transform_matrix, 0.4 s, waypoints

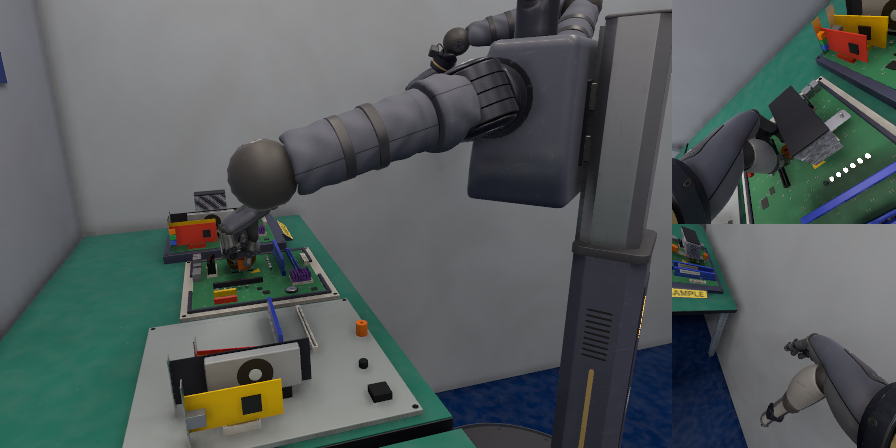R 460 -353 293, 0 0 -100, 100 0 0, 96, tips 15 -12 123, 21 106 124, 4 106 125, -13 107 122, -28 104 102. L 519 312 41, 1 0 -100, -68 -73 0, 0, tips 7 -39 125, 24 -59 127, 6 -45 70, -10 -41 63, -22 -41 56. Base. Camera -202 921 388, 59 -76 -29, -80 -60 -3
right matrix: 0.000 1.000 0.000 0.460 1.000 0.000 0.001 -0.353 0.001 0.000 -1.000 0.293; gripper: 0.096; thumb: 0.015 -0.012 0.123; index: 0.021 0.106 0.124; middle: 0.004 0.106 0.125; ring: -0.013 0.107 0.122; little: -0.028 0.104 0.102
left matrix: 0.732 -0.681 0.005 0.519 -0.681 -0.732 -0.001 0.312 0.004 -0.003 -1.000 0.041; gripper: 0.000; thumb: 0.007 -0.039 0.125; index: 0.024 -0.059 0.127; middle: 0.006 -0.045 0.070; ring: -0.010 -0.041 0.063; little: -0.022 -0.041 0.056
base: 0.000 0.000 0.000

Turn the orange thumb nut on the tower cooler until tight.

right matrix: 0.000 1.000 0.000 0.460 1.000 0.000 0.000 -0.353 0.000 0.000 -1.000 0.293
left matrix: 0.732 -0.681 0.003 0.519 -0.681 -0.732 0.000 0.313 0.003 -0.002 -1.000 0.040; gripper: 0.008; thumb: 0.008 -0.031 0.124; index: 0.022 -0.064 0.126; ring: -0.010 -0.041 0.062; little: -0.021 -0.041 0.055
